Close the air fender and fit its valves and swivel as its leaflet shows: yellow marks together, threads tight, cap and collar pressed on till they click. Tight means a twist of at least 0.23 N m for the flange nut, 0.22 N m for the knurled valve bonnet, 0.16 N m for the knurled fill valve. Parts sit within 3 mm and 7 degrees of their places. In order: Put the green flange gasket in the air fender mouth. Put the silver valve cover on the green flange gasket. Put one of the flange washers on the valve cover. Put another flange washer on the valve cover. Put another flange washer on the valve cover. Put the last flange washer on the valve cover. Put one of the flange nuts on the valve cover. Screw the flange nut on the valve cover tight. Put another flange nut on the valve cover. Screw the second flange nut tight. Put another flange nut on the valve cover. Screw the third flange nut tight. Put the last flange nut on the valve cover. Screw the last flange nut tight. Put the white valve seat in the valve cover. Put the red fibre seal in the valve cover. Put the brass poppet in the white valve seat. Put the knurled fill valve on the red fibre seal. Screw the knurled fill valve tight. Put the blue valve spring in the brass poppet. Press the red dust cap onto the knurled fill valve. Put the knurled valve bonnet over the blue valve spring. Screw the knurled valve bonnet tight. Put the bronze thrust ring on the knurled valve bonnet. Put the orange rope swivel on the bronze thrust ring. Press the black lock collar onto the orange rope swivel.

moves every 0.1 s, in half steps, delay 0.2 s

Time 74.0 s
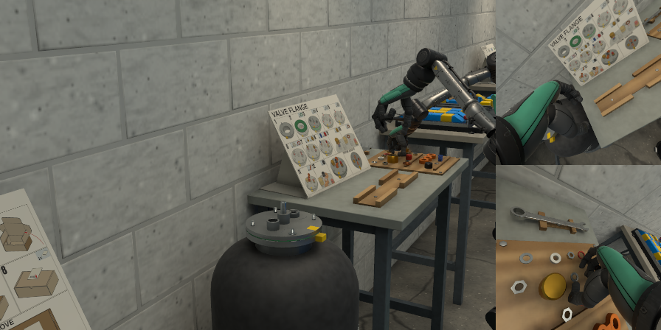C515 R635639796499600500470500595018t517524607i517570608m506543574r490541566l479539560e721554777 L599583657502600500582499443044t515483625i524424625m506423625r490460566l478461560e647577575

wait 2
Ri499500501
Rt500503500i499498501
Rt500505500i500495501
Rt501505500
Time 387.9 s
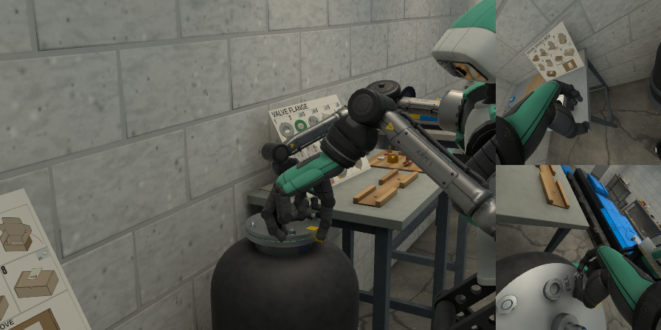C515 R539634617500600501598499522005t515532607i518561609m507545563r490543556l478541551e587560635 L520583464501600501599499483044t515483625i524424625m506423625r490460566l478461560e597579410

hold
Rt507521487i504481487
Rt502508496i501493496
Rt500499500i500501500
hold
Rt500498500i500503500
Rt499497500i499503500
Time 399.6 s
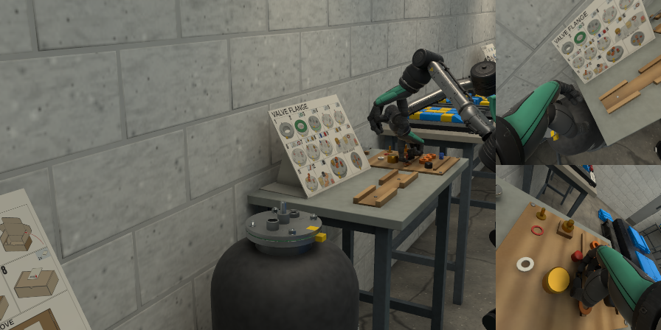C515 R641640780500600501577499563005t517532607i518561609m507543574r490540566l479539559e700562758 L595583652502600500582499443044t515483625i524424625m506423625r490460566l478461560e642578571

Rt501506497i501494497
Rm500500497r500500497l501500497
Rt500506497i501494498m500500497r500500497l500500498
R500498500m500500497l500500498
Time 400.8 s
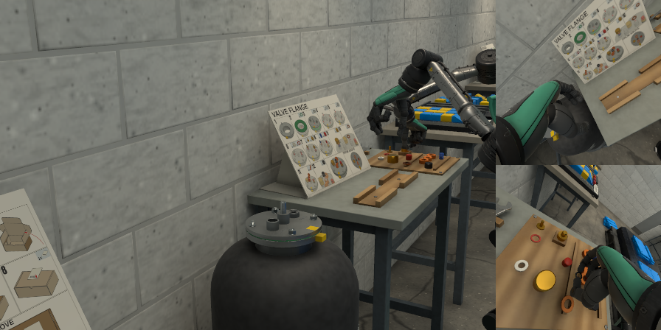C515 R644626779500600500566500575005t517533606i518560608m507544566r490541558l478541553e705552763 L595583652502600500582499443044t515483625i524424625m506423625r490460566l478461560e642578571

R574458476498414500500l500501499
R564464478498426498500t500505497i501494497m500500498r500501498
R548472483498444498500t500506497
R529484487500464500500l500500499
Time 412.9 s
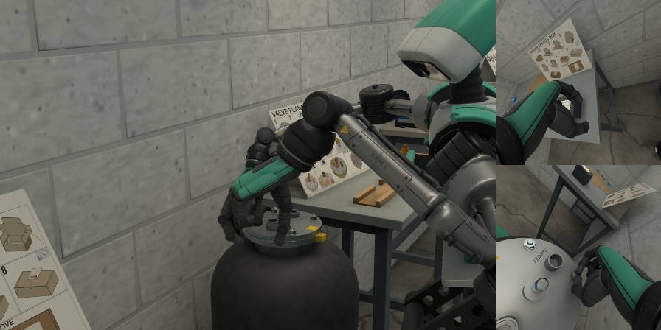C515 R498631608500600500452499412000t518537606i520554607m507545563r490543556l478541551e586564649 L503583459501600501599499486044t515483625i524424625m506423625r490460566l478461560e582578408

R500502498500448500500t500497500i500502500
R500498498500422500500t500497501i500503501
R500496500500404500500t500494502i499508501m500500502r500500502l501499501
R500494498500394498500t499492502i498510501m500500506l501498503
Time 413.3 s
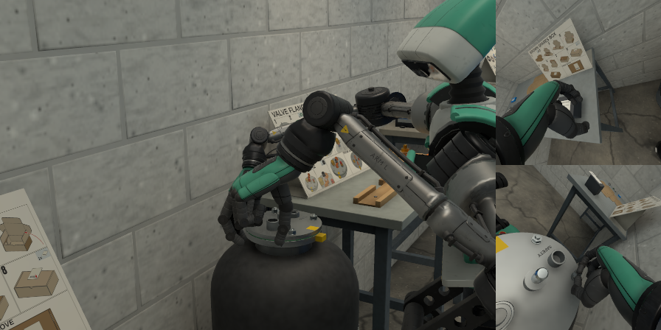C515 R499631608500600500472500404000t518535605i520555606m507544563r490542557l478541552e582566646 L503583459501600501599499486044t515483625i524424625m506423625r490460566l478461560e582578408

R500494498500392498500t500494501r500498506l500499502
R500494498500392500500t500497499m500500506r500499504l501498503
R500498498500392500500m499500505r500500504l501498503
R500498498502392498500m499500505r500500503
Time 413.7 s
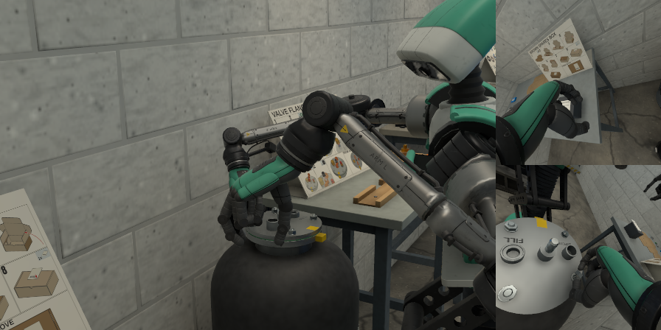C515 R499630608500600500542499409012t517528607i518565608m507544568r490542559l478540554e565568631 L503583459501600501599499486044t515483625i524424625m506423625r490460566l478461560e582578408

R502498498502392498500l500500502
R502498498502392500500
R502498500502390500500r500500502
R500498502502390500500l500501501
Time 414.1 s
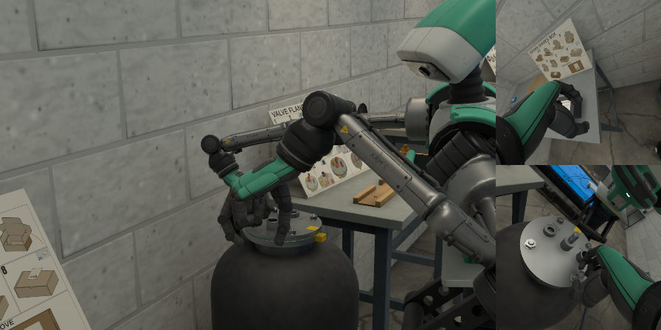C515 R499630607501600499593499463013t518527606i518566608m506544574r490541564l479538557e554569613 L503583459501600501599499486044t515483625i524424625m506423625r490460566l478461560e582578408

R500498502502392500500e505458517
R500500502502394500500l500501501
R502498502502394500500
R502498500500394500500r500499500
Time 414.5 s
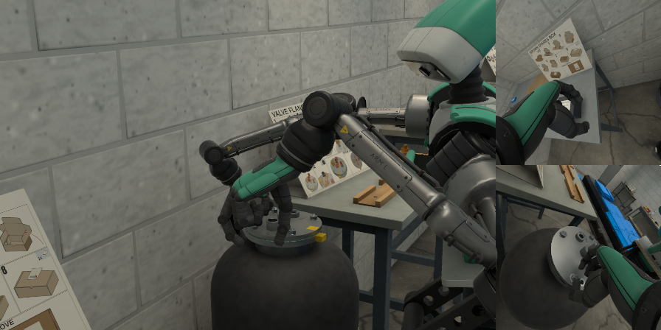C515 R499630608500600500592500539013t518527606i518566608m506544574r490541566l479539559e554563613 L503583459501600501599499486044t515483625i524424625m506423625r490460566l478461560e582578408

R502500500500394500500
R500502500500394500500
R500504500500394500500
R502506500500394500500
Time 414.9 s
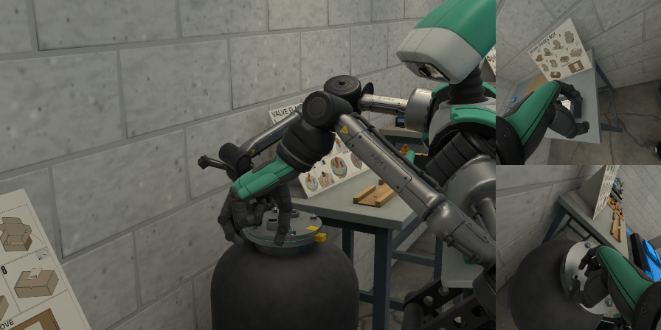C515 R499630608500600501539499592013t518527606i518566608m506544574r490540566l478539559e559554621 L503583459501600501599499486044t515483625i524424625m506423625r490460566l478461560e582578408

R502506500500400500500
R502504500500436500500
hold
R498500498498496500500
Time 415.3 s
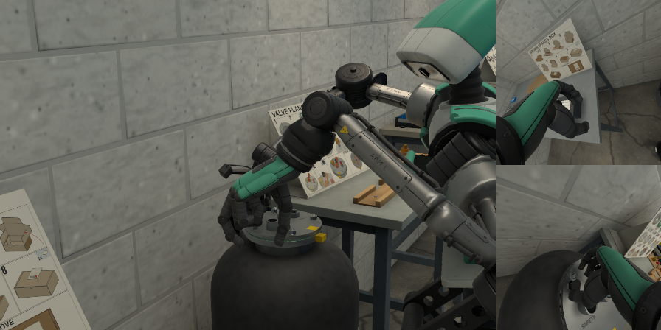C515 R499631608499600501466499594013t518527606i518566608m506544574r490540566l478539559e568548632 L503583459501600501599499486044t515483625i524424625m506423625r490460566l478461560e582578408

hold
hold
Rt500502500i500497500
Rt500504500i500495500
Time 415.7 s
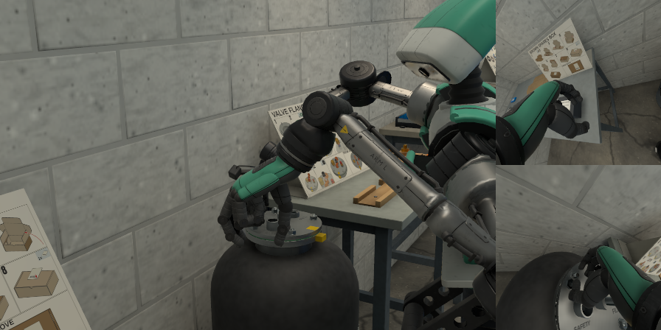C515 R499632608500600500455500589013t518527606i518566608m506544574r490540566l478539559e570548634 L503583459501600501599499486044t515483625i524424625m506423625r490460566l478461560e582578408

Rt500504500
Rt500504500i501495500
Ri501495500
Ri501495500
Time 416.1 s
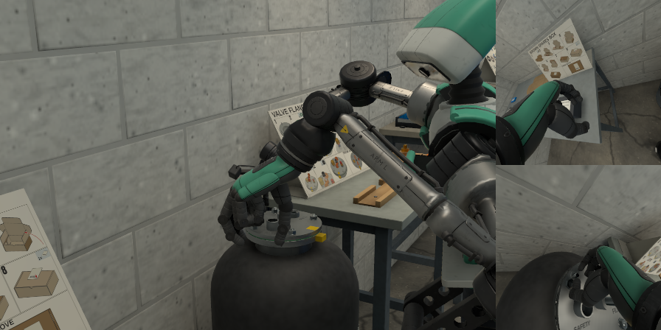C515 R499632608499600500455500589008t518530606i518563608m506544574r490540566l478539559e570548634 L503583459501600501599499486044t515483625i524424625m506423625r490460566l478461560e582578408

Rt500502500i500495500
Rt500503500i500495500
Rt500503501i500495500
R502500500t500503500i500500499
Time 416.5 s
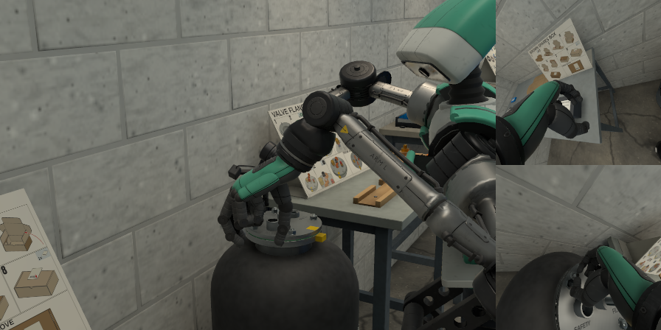C515 R499632608499600500455500590002t518533606i519557608m506544574r490540566l478539559e570548634 L503583459501600501599499486044t515483625i524424625m506423625r490460566l478461560e582578408

Rt500503500e499492496
Rt500503500i500501499
Rt500499500i500499500
Rt500501499i500496499m500500499r500500499
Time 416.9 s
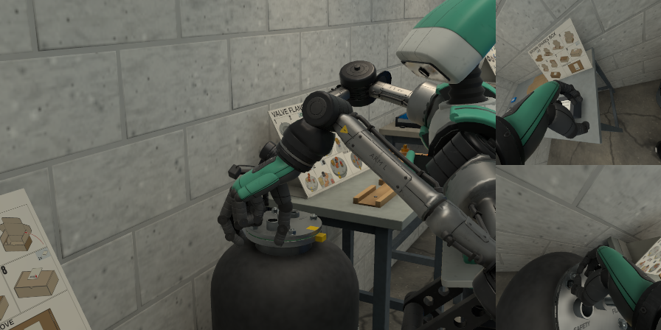C515 R499632608500600500455500590000t518537606i519556608m506544574r490540566l478539559e570547634 L503583459501600501599499486044t515483625i524424625m506423625r490460566l478461560e582578408

Rt500502498i501495498m500500497r500500497l501500498
Rt500504498i501495498
R500500500500508500500t501504498i501496498m500500497r500500497l501500497
R500498500500546500500t500504498i500496498m500500497r500500497
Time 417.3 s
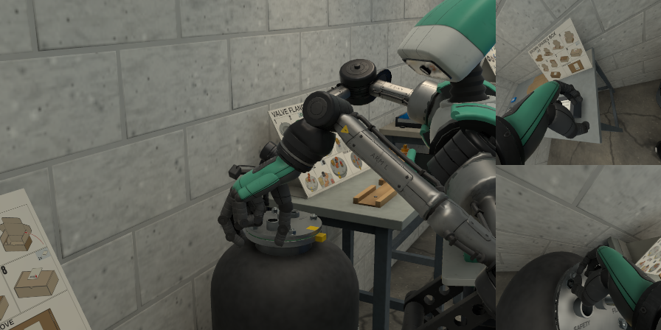C515 R499632608500600500455500589000t518538606i519554607m506544573r490540565l479539559e570547634 L503583459501600501599499486044t515483625i524424625m506423625r490460566l478461560e582578408

R498500500500588500500m500500497l500500498
R498500498502610500500m500500497r500500497l500500498
R498500498502614498500t501504499i501496499m500500497r500500497l500500498
R500500498500614498500t500500501i500500501m500500497l500501498
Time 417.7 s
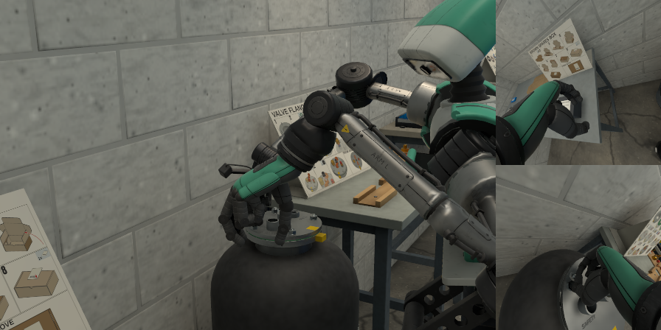C515 R499631608499600500485500599000t518540605i519551606m506544569r491540561l479539556e565549629 L504583459501600501599499486044t515483625i524424625m506423625r490460566l478461560e582578408

R502500498500616500500m500501498r499501499
R502500498500614500500m500501500r499502500
R500500498500614500500t500501499i500498499m500500502l500500501
R498500500500614498500r500501501
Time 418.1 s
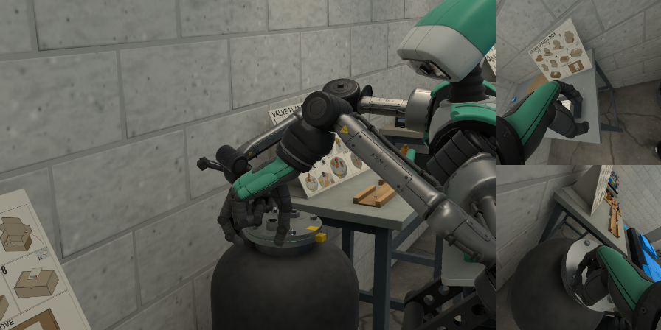C515 R499632608500600501562500578000t518540606i519552607m506544565r490540559l479540553e557558618 L503583459501600501599499486044t515483625i524424625m506423625r490460566l478461560e582578408

R498500502500614498500
R500500502500612500500m500500501r500500501
R502502502502614500500
R501502504502614500500i500499500
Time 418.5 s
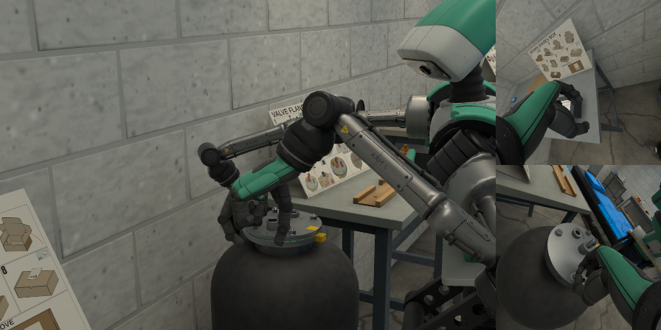C515 R499632607501600500600499508000t517539606i519551607m506544567r490541560l478540554e553567609 L503583459501600501599499486044t515483625i524424625m506423625r490460566l478461560e582578408

R499500504502614502500t500503499i500498499m500500501l501500501
R499500504500614502500t501505498i501496498m500500499l501500500e560492616
R499500504500614502500i501495498m500500498r500501498l500501498
R500500502500614502500t501505498m500500497
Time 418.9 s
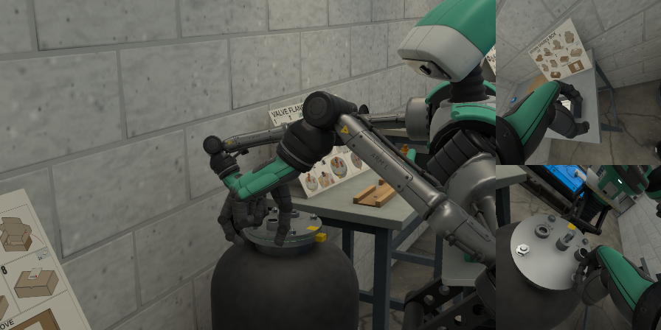C515 R499632607501600501574500433000t517540605i519551607m506544568r490541560l479540554e557570619 L503583459501600501599499486044t515483625i524424625m506423625r490460566l478461560e582578408

R500500502500616502500m500500497r500501497
R502502502500616502500m500501498l500501498
R502502502500608502500m500501498r500501498
R502500500497568504500
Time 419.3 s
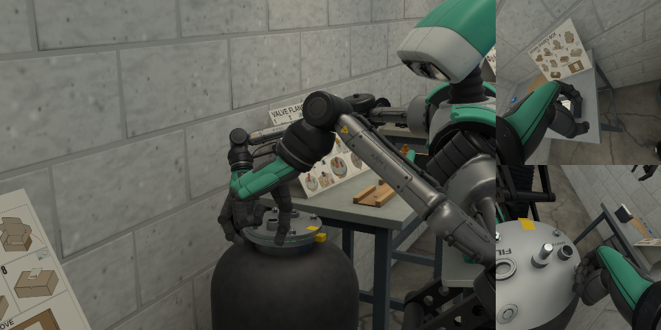C515 R498632608502600501502501400000t517540605i520551607m506544565r490542558l478541553e574568640 L503583459501600501599499486044t515483625i524424625m506423625r490460566l478461560e582578408

R502500498497526504500
R500502498500504502500t501506497
hold
hold
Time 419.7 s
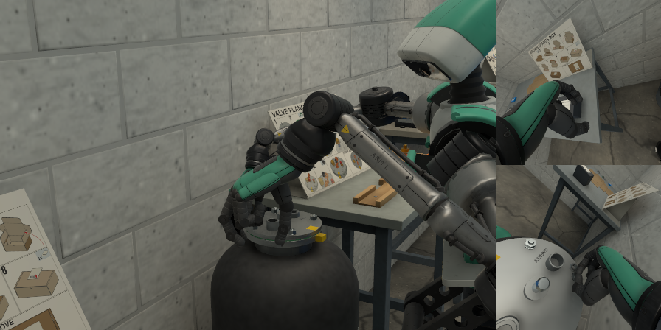C515 R499632608501600499452499412000t517540606i520550607m506545563r490543556l478542551e586565648 L503583459501600501599499486044t515483625i524424625m506423625r490460566l478461560e582578408

R502496500
R502486502t501501499i500500499m500499502r500499502l501499501
R500470502t500493500i498509500m500500506r500496504l501497503
R500456500500496500500t500488501i498515501m500499509r500498508l500498505
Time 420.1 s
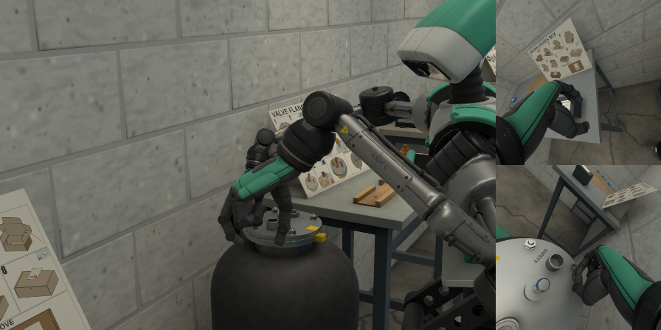C515 R499631608500600499452499412000t517540606i520551607m506545563r490543556l478542551e586565649 L503583459501600501599499486044t515483625i524424625m506423625r490460566l478461560e582578408

R500452500500476500500t500488502i498514501m500499505r500499507l500499504
R500456500500454500500m500500502l500499503
R498474500500430500500t500497500m500500504r500500502l500500502
R498490500500416500500r500500502
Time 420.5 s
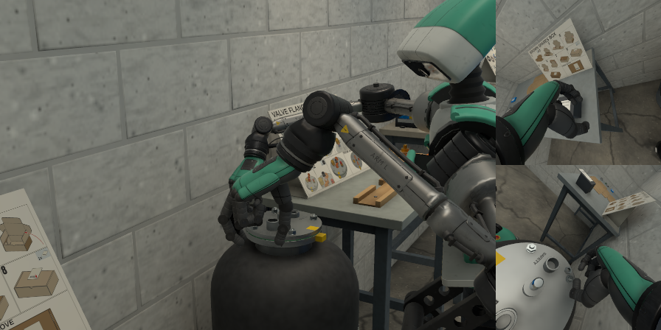C515 R499623608500600499462499407010t518529607i518565608m506543571r490540564l478540556e586563649 L503583459501600501599499486044t515483625i524424625m506423625r490460566l478461560e582578408

R498500498500408500500r500500501l500500502
R500500498500406500500
R500500498500406498500
R500500498502408498500l501500501
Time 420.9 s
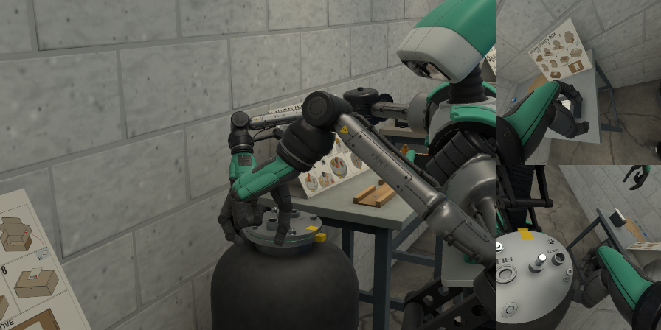C515 R498621608500600499520499402013t518527606i517567608m506543574r490540566l478539558e573564640 L503583459501600501599499486044t515483625i524424625m506423625r490460566l478461560e582578408

R500502498502408498500
R502500500502406500500
R502500500502406500500e461480429
R500500500502408498500e472468435
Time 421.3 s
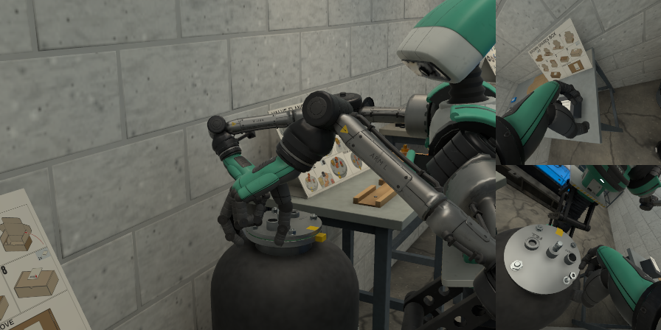C515 R499621608500600499576499435013t518527606i517567608m506543574r490540566l479539559e559565623 L503583459501600501599499486044t515483625i524424625m506423625r490460566l478461560e582578408

R500498500502408498500
R500500500502408500500e494466480
R502500500502406500500
R502500502502408500500
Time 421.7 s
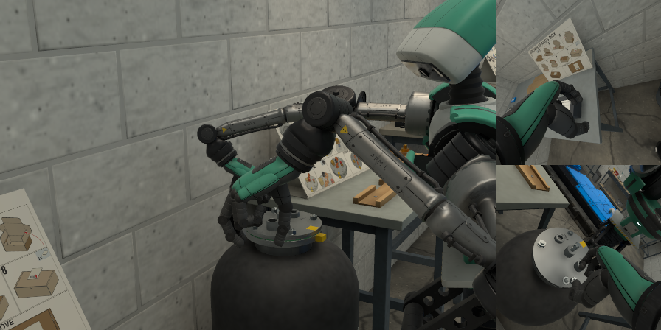C515 R499621608501600500600499496013t518527606i517567608m506543574r490540566l479539559e553560611 L503583459501600501599499486044t515483625i524424625m506423625r490460566l478461560e582578408

R502498502500408500500
R500498500500408500500
R500498500500408500500
R500500500500410500500
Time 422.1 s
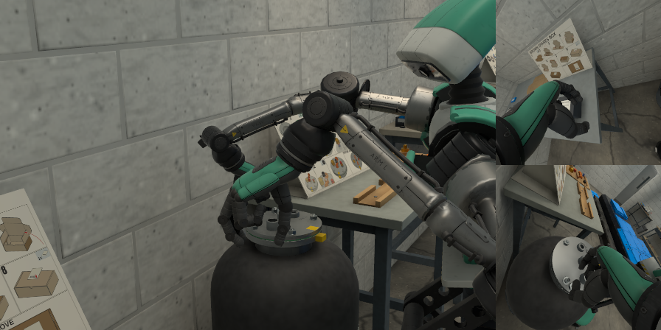C515 R499621608500600501581500558013t518527606i517567608m506543574r490540566l479539559e555552613 L503583459501600501599499486044t515483625i524424625m506423625r490460566l478461560e582578408

R502500500500410500500
R502500500500408500500
R502498500500408500500e540462543
R502498500500412500500
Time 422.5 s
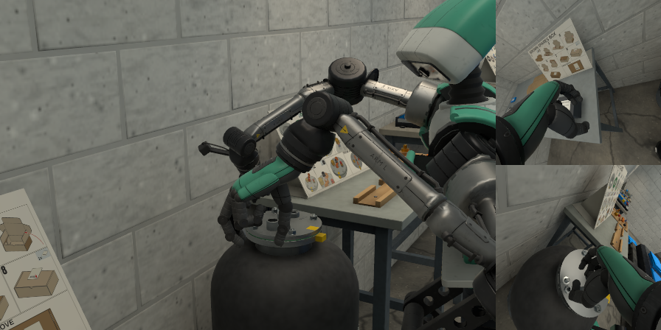C515 R499621608499600501528500596013t518527606i517567608m506543574r490540566l479539559e560544620 L503583459501600501599499486044t515483625i524424625m506423625r490460566l478461560e582578408

R502498500500420500500
R502500500500432500500
R500500500500452502500e530502534
R500500500500470502500e522514531
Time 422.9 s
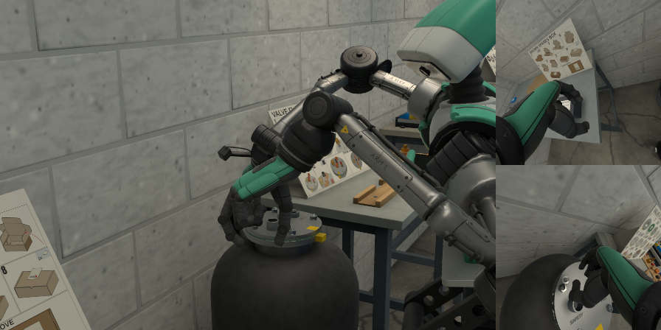C515 R499621608500600501468499595013t518527606i517567608m506543574r490540566l479539559e569538629 L503583459501600501599499486044t515483625i524424625m506423625r490460566l478461560e582578408

R500500500500484500500
R500498500500492500500
R500498500
hold
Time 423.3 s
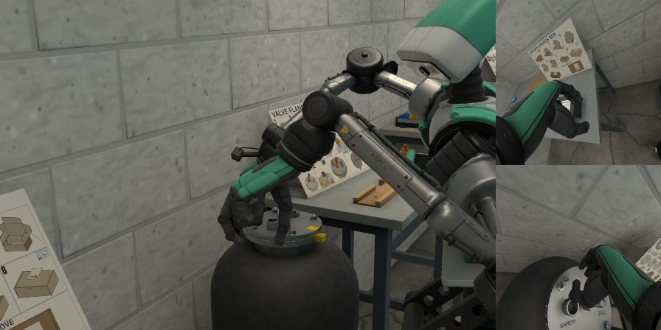C515 R499621608499600501449499586013t518527606i517567608m506543574r490540566l479539559e574539635 L503583459501600501599499486044t515483625i524424625m506423625r490460566l478461560e582578408

R500500502498500500500
hold
R500500500
hold
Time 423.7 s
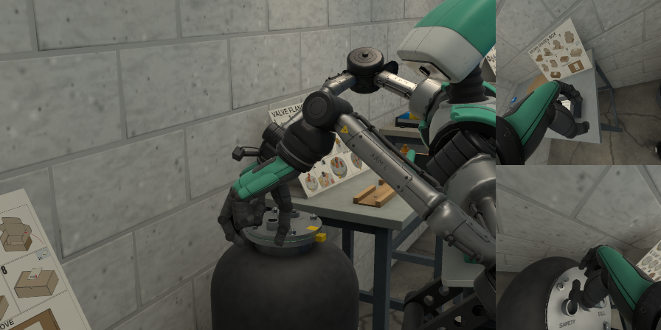C515 R499621608499600500448500586013t518527606i517567608m506543574r490540566l479539559e574539635 L503583459501600501599499486044t515483625i524424625m506423625r490460566l478461560e582578408

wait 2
R500500498502526500500t500499500i500501500
R500500498502556500500
R501502496500574498500
R501504496500580498500
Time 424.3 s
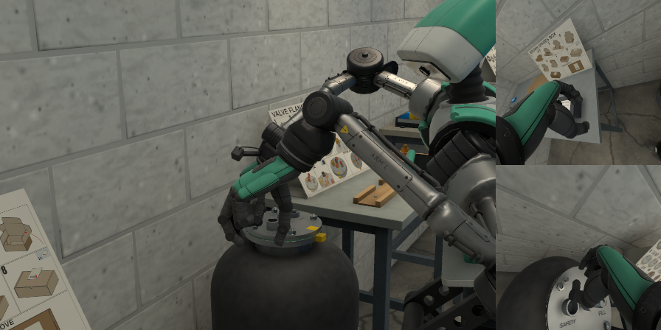C515 R499621608499600500454499589013t518527606i517567608m506544574r490540566l479539559e573539634 L503583459501600501599499486044t515483625i524424625m506423625r490460566l478461560e582578408

R501502494500586500500
R501502494500590500500
R501502494500596498500
R501504494500600498500
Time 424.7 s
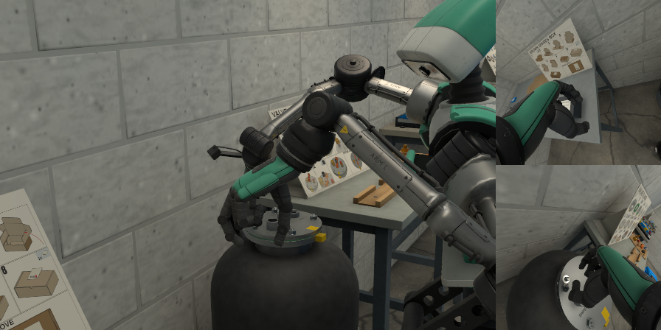C515 R499621607499600501509500600014t518526606i517568608m506544575r490540566l479539559e564544625 L503583459501600501599499486044t515483625i524424625m506423625r490460566l478461560e582578408

R501504494502604500500
R501504496502608500500
R501504496500612500500
R501502496500614500500
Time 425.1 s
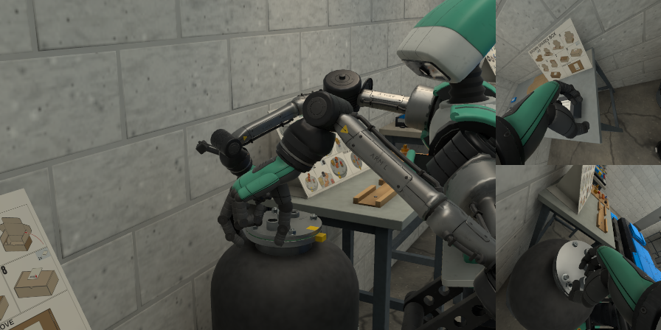C515 R499622606500600501572499569014t518526606i517568608m506544575r490540566l479539559e556552616 L503583459501600501599499486044t515483625i524424625m506423625r490460566l478461560e582578408

R500502498500614500500
R500504498500614500500
R500504498500614500500e521506547
R500504498500614500500
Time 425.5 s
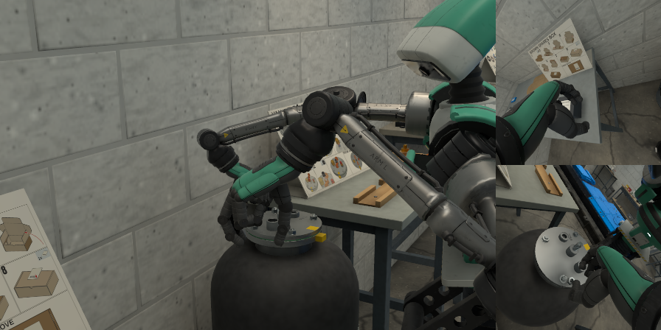C515 R499622605501600501600499495014t518526606i517568608m506544575r490540566l479539559e553561611 L503583459501600501599499486044t515483625i524424625m506423625r490460566l478461560e582578408

R500502498500614502500
R502502498500612502500
R502500498500608502500
R501500496500604502500
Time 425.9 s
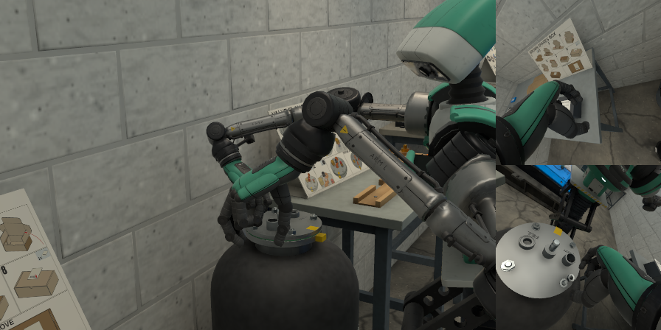C515 R499624604502600500565499424014t518526606i517568608m506544575r490540566l479539559e560562624 L503583459501600501599499486044t515483625i524424625m506423625r490460566l478461560e582578408

R501500496500600502500
R503502496500596502500
R503502496499590504500e570472549
R503500496501584504500
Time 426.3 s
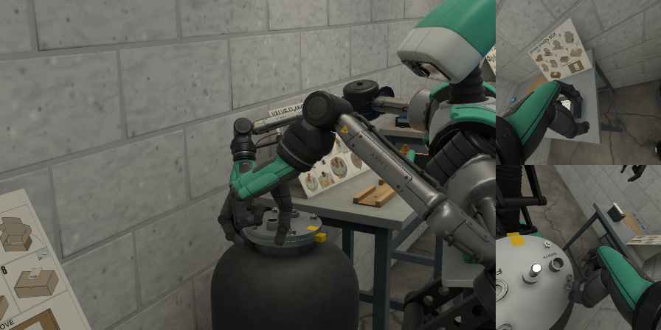C515 R499624603502600500496500400014t518526606i517568608m506544575r490540566l479539559e575559641 L503583459501600501599499486044t515483625i524424625m506423625r490460566l478461560e582578408

R503500496502576502500
R503500496500566502500
R503504496500542502500
R500506498
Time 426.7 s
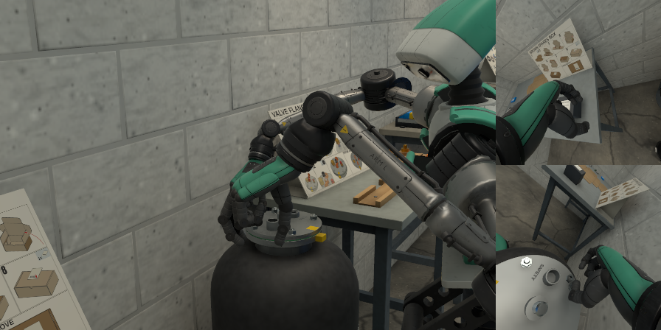C515 R500624603501600500439500421014t518526606i517568608m506544575r490540566l479539559e587552648 L503583459501600501599499486044t515483625i524424625m506423625r490460566l478461560e582579408

R500508500
hold
hold
hold
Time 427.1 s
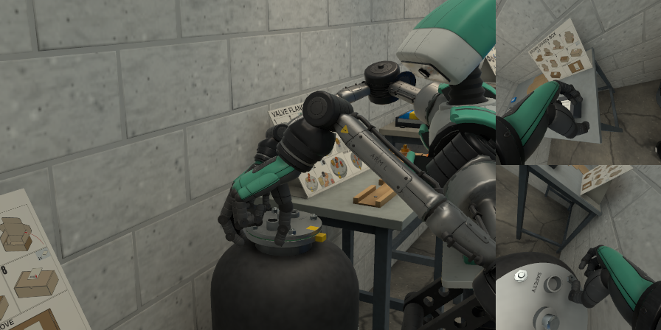C515 R500626602500600499426500433014t518526606i517568608m506544575r490540566l479539559e589549649 L503583459501600501599499486044t515483625i524424625m506423625r490460566l478461560e582579408

R502500498
hold
R500500500
hold
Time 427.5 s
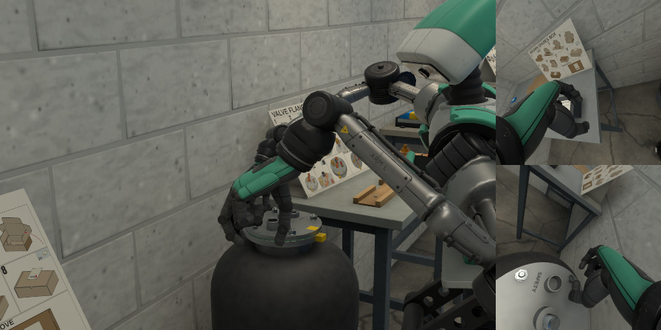C515 R500626602500600499426500433014t518526606i517568608m506544575r490540566l479539559e589549649 L503583459501600501599499486044t515483625i524424625m506423625r490460566l478461560e582579408

R500500500
hold
R500502500
R498514502500502500500
R497528504502504500500
R497534504
R498530502
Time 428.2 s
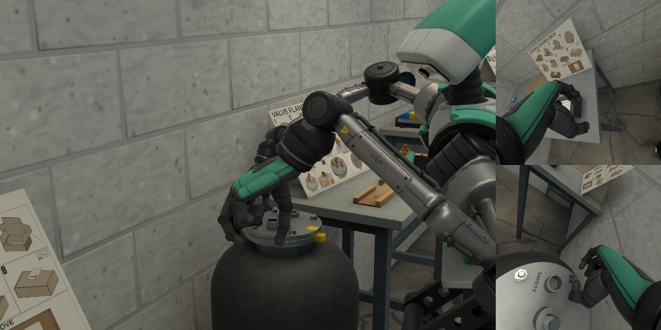C515 R500627602500600499425500433014t518526606i517568608m506544575r490540566l479539559e589550649 L503583459501600501599499486044t515483625i524424625m506423625r490460566l478461560e582579408

R500524500
R502518498
hold
R500502500
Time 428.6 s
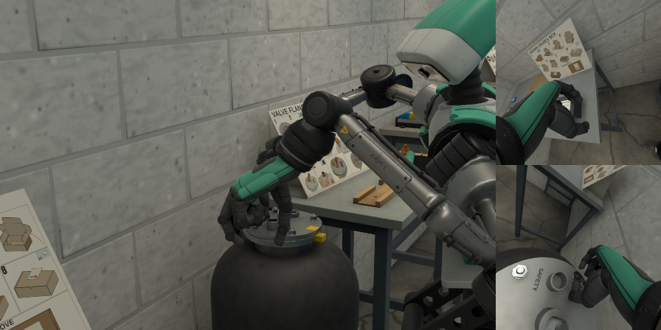C515 R499634603500600500425500434014t518526606i517568608m506544575r490540566l479539559e587552648 L503583459501600501599499486044t515483625i524424625m506423625r490460566l478461560e582579408

hold
hold
Rt500503500i500497500
Rt500505500i501495500
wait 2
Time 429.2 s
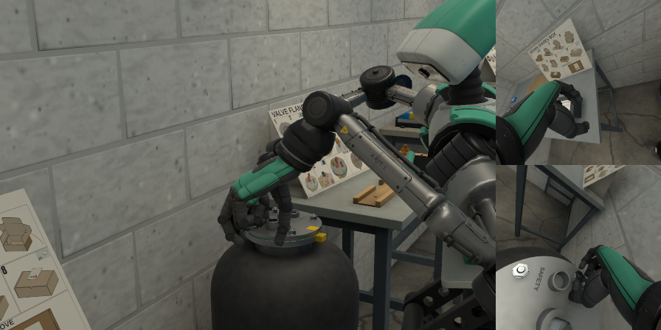C515 R499635603500600500425500434014t518527606i517567608m506544575r490540566l479539559e587552648 L503583459501600501599499486044t515483625i524424625m506423625r490460566l478461560e582579408

Ri500500499
Rt500501500
Rt500502500
Rt500503500
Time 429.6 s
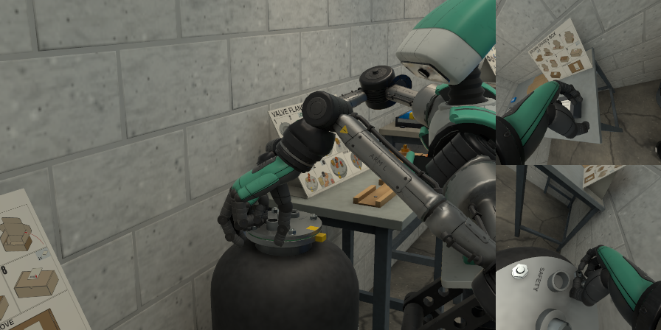C515 R499635602500600500425500434008t518532606i518565608m506544575r490540566l479539559e587552648 L503583459501600501599499486044t515483625i524424625m506423625r490460566l478461560e582579408

Rt500503500
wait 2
Rt500501500
Rt500501500
Rt500498499i500498499m500500499
Rt500500498i500496499m500500497r500500498l500500498
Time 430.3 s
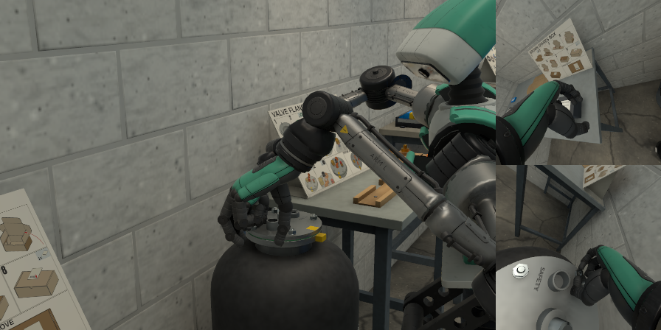C515 R499635603500600500425500434005t518535607i518566608m506544575r490540566l479539559e587552648 L503583459501600501599499486044t515483625i524424625m506423625r490460566l478461560e582579408

Rt500502498r500500497
Ri501496499m500500497l501500497
Rt501504499m500500497r500500497
Rm500500497r500500497l501501498
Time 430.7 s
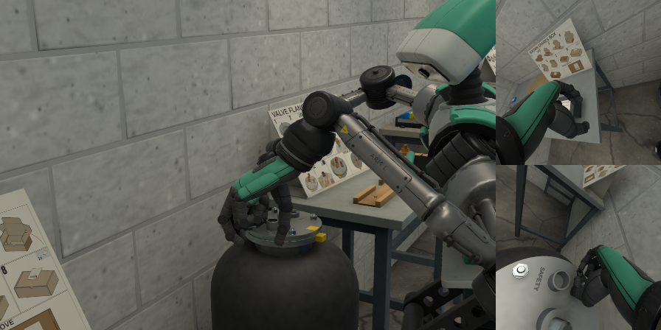C515 R499635603500600500425500434004t517534605i518563607m506544572r490540564l479539558e587552648 L503583459501600501599499486044t515483625i524424625m506423625r490460566l478461560e582579408

Rm500500497l500500498
Rm500500497r500500497l500500498
R500498500t500504498i500496498m500500497l500500498
R500490500i500495498m500500497r500500497l500501498
